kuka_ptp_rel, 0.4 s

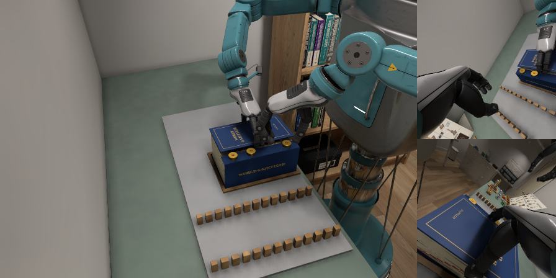R joints 92 31 -104 95 114 -39 -41, 447 -23 125, -2 9 -100, 2 100 9, 96, tips 15 -20 118, 21 113 120, 5 113 122. L joints 113 62 -92 115 85 -66 31, 483 228 311, 0 0 -100, -90 43 0, 35, tips 16 -22 124, 24 -72 126, 7 -72 125. Torso joints 359. Base. Camera 756 698 748, -18 -75 -64, -96 28 -5

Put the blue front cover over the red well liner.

R: PTP_REL {A1 0.55, A2 -0.36, A3 -1.14, A4 -0.72, A5 2.29, A6 0.13, A7 -1.98}
L: PTP_REL {A1 0.18, A2 0.02, A3 0.12, A4 0.03, A5 0.15, A6 -0.18, A7 -0.01}
L: GRIP(35.3)
SET_torso({t1 -1.2})
